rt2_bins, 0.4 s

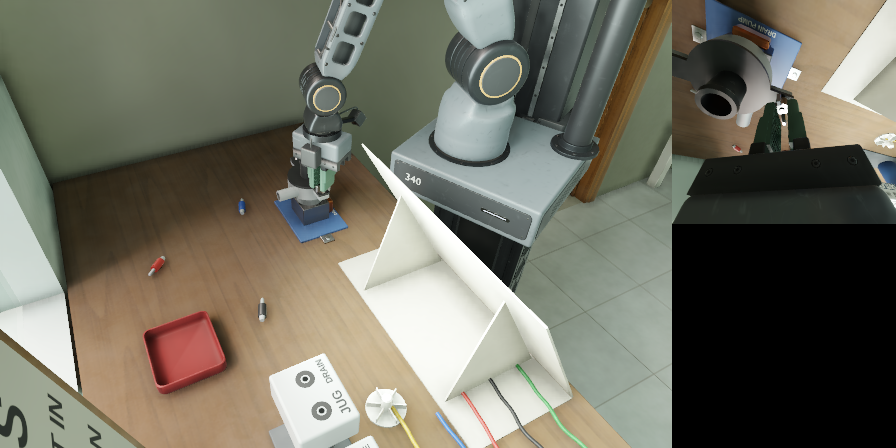R 296 -182 139, 1 -1 -100, -14 99 -1, 12. Base. Camera 904 330 722, -59 -46 -66, -62 78 1

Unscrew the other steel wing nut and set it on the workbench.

0 126 125 137 129 129 106 254 128 128 128
